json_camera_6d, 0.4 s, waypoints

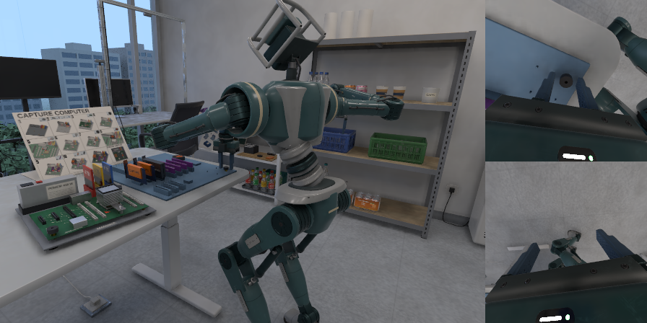R 469 -164 1478, -4 96 28, 91 15 -38, 110. L -76 22 1279, -2 96 28, 91 14 -39, 41. Base. Camera 413, 3 -96 -28
{"right": {"position": [0.469, -0.164, 1.478], "rotation": [0.404, -0.245, 0.881, 0.914, 0.150, -0.377], "gripper": 0.110}, "left": {"position": [-0.076, 0.022, 1.279], "rotation": [0.413, -0.247, 0.877, 0.910, 0.136, -0.391], "gripper": 0.041}, "base": [0.000, 0.000, 0.000]}

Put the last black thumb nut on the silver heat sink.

{"right": {"position": [0.469, -0.164, 1.478], "rotation": [0.404, -0.245, 0.881, 0.914, 0.150, -0.377], "gripper": 0.110}, "left": {"position": [-0.076, 0.022, 1.279], "rotation": [0.413, -0.247, 0.876, 0.910, 0.136, -0.391], "gripper": 0.000}, "base": [0.000, 0.000, 0.000]}
